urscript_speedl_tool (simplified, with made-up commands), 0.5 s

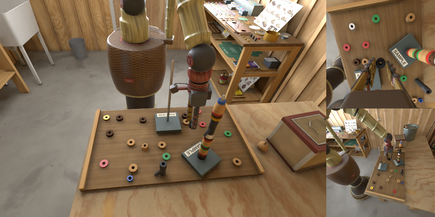R 142 516 470, 7 100 0, 0 0 -100, 32. Camera 622, 3 69 72, 100 -4 0

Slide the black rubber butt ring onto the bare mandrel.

speedl(in_tool([-0.003, -0.019, -0.224, -0.01, 0.01, 0.11]), a=5)
rq_move(201)
